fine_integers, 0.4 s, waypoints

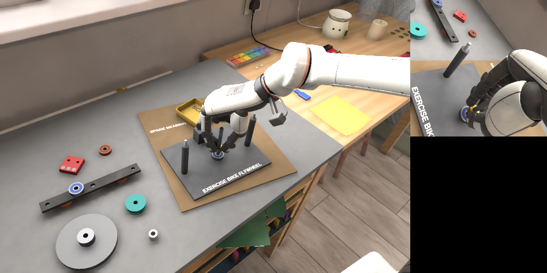R 564 142 67, 0 1 -100, 76 65 0, 9, tips 22 50 176, 34 78 178, 9 81 177, -15 61 79, -31 60 72. Base. Camera 125 488 641, 59 -40 -70, -50 -86 7
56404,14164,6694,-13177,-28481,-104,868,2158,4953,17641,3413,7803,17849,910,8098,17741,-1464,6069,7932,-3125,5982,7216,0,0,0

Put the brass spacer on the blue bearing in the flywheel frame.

56416,14087,4780,-13205,-28519,-152,0,2298,6184,17266,3266,7095,17607,886,7649,17551,-1421,6048,7959,-3022,5913,7243,-4,-2,-3
